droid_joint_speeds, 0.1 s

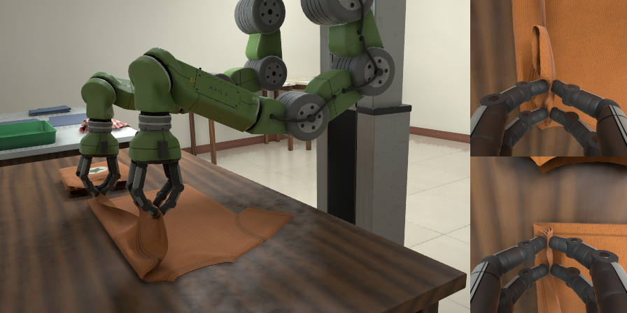R joints -8 -4 69 35 143 113 -39, 579 -125 826, 15 3 -99, -97 -17 -15, 1, tips 18 -9 145, 18 8 144, -18 8 145, -18 -8 145. L joints 0 -23 73 66 55 -143 67, 484 199 872, 10 2 -100, -98 -18 -10, 0, tips 18 9 145, 18 -7 144, -18 -7 144, -18 8 144. Torso joints 670. Base. Camera 592 994 1156, -32 -92 -24, -94 34 -5

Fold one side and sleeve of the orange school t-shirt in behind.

[0.03, -0.69, 0.65, -0.01, 0.35, -0.59, 0.28, 1.00, 0.000, 0.000, 0.000, 0.000, 0.000, 0.000, 0.000, 0.000, 0.000, 0.000, 0.000, 0.000, -0.10, -0.34, -0.36, 0.80, -0.19, 0.15, -0.04, 1.00, 0.000, 0.000, 0.000, 0.000, 0.000, 0.000, 0.000, 0.000, 0.000, 0.000, 0.000, 0.000, -0.032, 0.000, 0.000, 0.00]
